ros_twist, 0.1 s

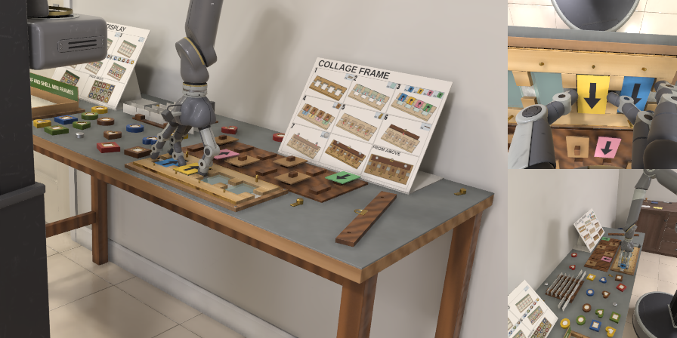R 455 -81 32, 0 0 -100, 19 98 0, 51, tips 0 -38 176, 30 111 168, 0 36 178, -30 111 168. Base. Camera -802 -980 539, 82 47 -32, 51 -86 6

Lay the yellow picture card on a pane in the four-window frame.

twist: {linear: {x: 0.000, y: 0.000, z: -0.005}, angular: {x: 0.00, y: 0.00, z: 0.00}}
gripper: {position: 0.050}
thumb: {thumb_x: 0.000, thumb_y: -0.015, thumb_z: 0.000}
index: {index_x: 0.000, index_y: 0.000, index_z: 0.000}
middle: {middle_x: 0.000, middle_y: 0.025, middle_z: 0.000}
ring: {ring_x: 0.000, ring_y: 0.000, ring_z: 0.000}
cmd_vel: {linear: {x: 0.000, y: 0.000}, angular: {z: 0.00}}
